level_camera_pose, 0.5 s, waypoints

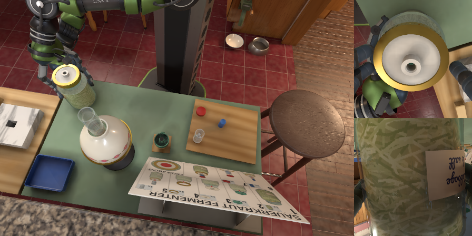R -349 693 430, 49 34 -80, 85 -1 52, 100, tips 0 -58 145, 12 59 147, -12 59 147. L -350 599 427, 0 100 0, -55 0 -83, 92, tips 0 54 145, 12 -56 146, -12 -55 147. Base. Camera 1534, 5 91 41, 100 -6 0
R413673357549534420585499552100t500500500i500500500m500500500 L412650357500600500445500417092t500500500i500500500m500500500 B500500500

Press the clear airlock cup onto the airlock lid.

R413673357549534420585499552085t500534498i500472500m500471500 L412643357500600500445500417099t500505500i500499500m500497500
